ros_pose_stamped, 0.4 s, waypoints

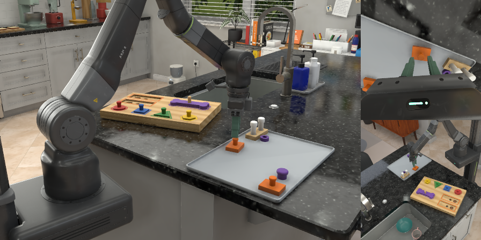R 576 -84 65, 0 0 -100, 78 63 0, 34. Base. Camera -248 -881 531, 56 75 -35, 80 -60 -1
pose: {position: {x: 0.5764, y: -0.0835, z: 0.0651}, orientation: {x: 0.432, y: 0.902, z: 0.000, w: 0.000}}
gripper: {position: 0.0340}
base: {forward: 0.0000, left: 0.0000, turn_left: 0.000}

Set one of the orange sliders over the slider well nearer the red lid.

pose: {position: {x: 0.5762, y: -0.0835, z: 0.0339}, orientation: {x: 0.430, y: 0.903, z: -0.001, w: 0.000}}
base: {forward: 0.0000, left: 0.0001, turn_left: 0.000}
